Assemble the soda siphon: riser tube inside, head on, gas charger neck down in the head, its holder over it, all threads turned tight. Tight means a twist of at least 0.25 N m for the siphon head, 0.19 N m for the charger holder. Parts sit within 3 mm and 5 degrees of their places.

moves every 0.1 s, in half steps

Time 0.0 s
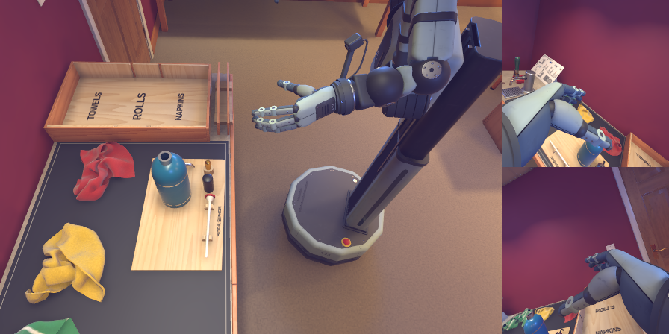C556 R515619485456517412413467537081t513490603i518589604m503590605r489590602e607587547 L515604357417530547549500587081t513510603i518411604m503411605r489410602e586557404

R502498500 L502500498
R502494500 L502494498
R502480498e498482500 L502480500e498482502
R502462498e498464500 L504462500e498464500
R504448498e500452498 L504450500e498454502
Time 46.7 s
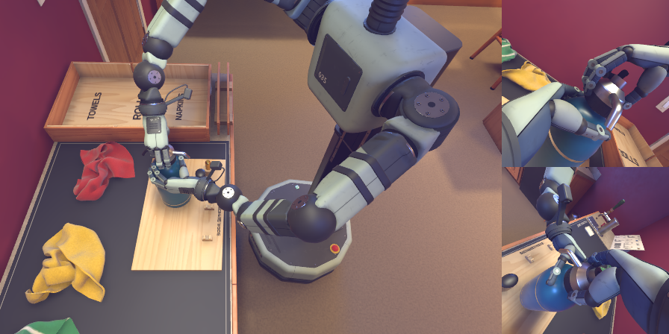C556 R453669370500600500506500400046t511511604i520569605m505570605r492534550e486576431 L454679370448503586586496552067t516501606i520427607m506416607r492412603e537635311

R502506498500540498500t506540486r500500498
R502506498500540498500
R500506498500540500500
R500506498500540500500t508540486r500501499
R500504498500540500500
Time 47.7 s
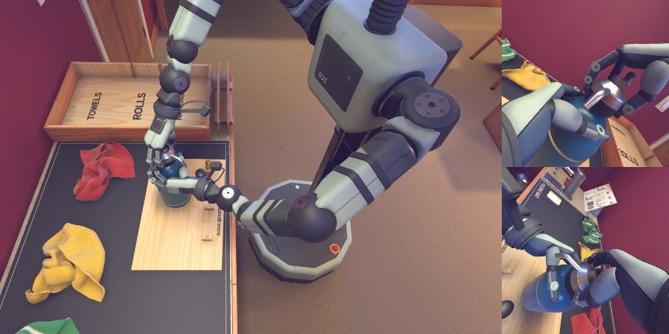C556 R453669370500600500449500414045t505511604i522567605m506570605r492536547e493568428 L454679370449503586586496551067t515501606i520427607m506416607r491412603e537635311

R498504500500516500500
R498504500500516500500t518541485m498480495r499501499
R500500500500498500500 L500500500500500500500
Rt519541485i495480496
hold
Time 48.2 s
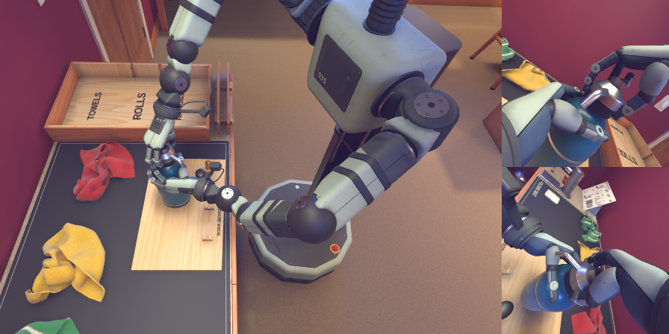C556 R453669370500600500448500414045t508511604i522567605m505569605r491536546e493568428 L454679370450503586586495550067t513501606i519428607m505417607r491412603e537634311

hold
Rt517541484i496479495m499481495
R502500500500502500500t513530492i497485497m500486497
R502496500500494500500t504509500i499495500m500496500 L502508502498496500500
R502494500498486500500t500499500i501500500m501500500 L502510504t495484501i500501499m499511499r500507502
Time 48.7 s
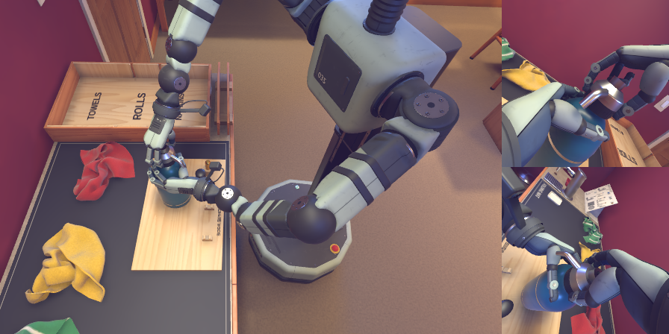C556 R453669370500600500452500412047t509510604i521569605m504570606r491537546e493568428 L454679370449503586586495551066t513501606i519428607m505417607r491413603e537634311

R502494500498490500500i500501500m500501500 L502514504
R502496502500496500500 L504514504498496498500
Rt500501500i500501500m500501500 L504514504498496498500
R500498500500502500500t500498500i500503500m500503500
Rt502494500i500507500m500507500r500499503
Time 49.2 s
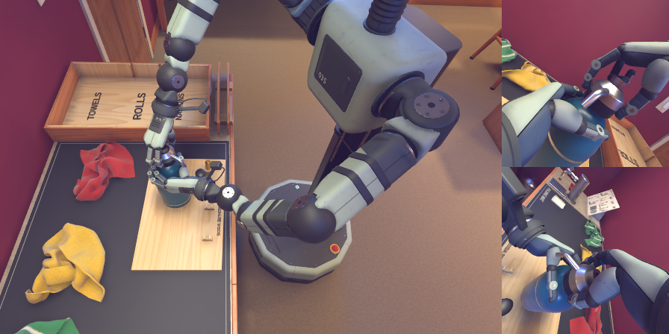C556 R453668369500600500455500411053t508507604i521571605m505573606r491536546e493568429 L454679370448503585585496552066t515501606i520428606m505417606r491412603e537635311

Rt504490500i499509500m500510500r501498505
Rt504492500i499507500m501508500r501498506
Rt502497500i499503500m501503500r500499505
Rt501501500i499500500r500499504
Ri500498500m500498500
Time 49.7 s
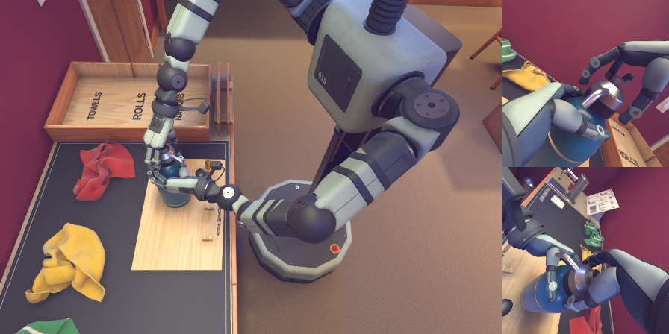C556 R453668369500600500455500411068t512499604i520579606m505581606r491534554e493568429 L454679370448503585585496552066t515501606i520428606m505417606r491412603e537635311

R500488502m500497500
R500468504t500501500r500500501
R504442508500498502500
R511422513500494502500
R532430534498474506500
